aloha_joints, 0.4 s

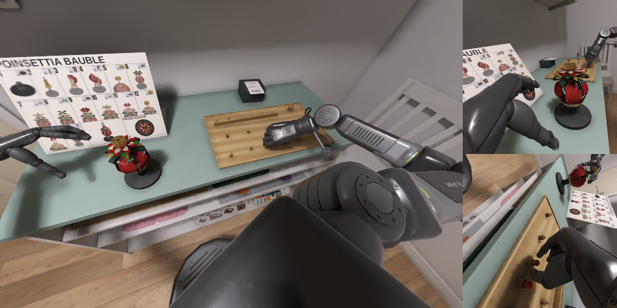R joints 109 128 -112 122 111 -50 -92, 274 -472 837, 43 -20 -88, 42 91 0, 13, tips 15 27 124, 15 66 125, 7 44 75, -9 40 66, -22 39 60. L joints 68 21 -36 52 113 -89 -45, 561 81 931, -39 -54 -74, -32 84 -44, 96, tips 15 12 123, 21 -106 124, 4 -106 125, -13 -107 122, -28 -104 102. Torso joints 226. Base. Head -43 49. Camera 100 -54 1304, 40 -44 -80, -67 -74 7
[1.192, 0.367, -0.634, 0.908, 1.967, -1.553, -0.778, 1.00, 0.015, 0.012, 0.123, 0.021, -0.106, 0.124, 0.004, -0.106, 0.125, -0.013, -0.107, 0.122, -0.028, -0.104, 0.102, 1.899, 2.232, -1.957, 2.127, 1.930, -0.880, -1.612, 0.13, 0.015, 0.027, 0.124, 0.015, 0.066, 0.125, 0.007, 0.044, 0.075, -0.009, 0.040, 0.066, -0.022, 0.039, 0.060, 0.226, 0.000, 0.000, 0.000, -0.742, 0.855]

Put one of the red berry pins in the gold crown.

[1.192, 0.367, -0.634, 0.908, 1.966, -1.553, -0.778, 1.00, 0.015, 0.012, 0.123, 0.021, -0.106, 0.124, 0.004, -0.106, 0.125, -0.013, -0.107, 0.122, -0.028, -0.104, 0.102, 1.899, 2.232, -1.957, 2.127, 1.930, -0.880, -1.612, 0.01, 0.015, 0.036, 0.124, 0.016, 0.058, 0.125, 0.007, 0.044, 0.075, -0.009, 0.040, 0.066, -0.021, 0.039, 0.060, 0.226, 0.000, 0.000, 0.000, -0.742, 0.855]
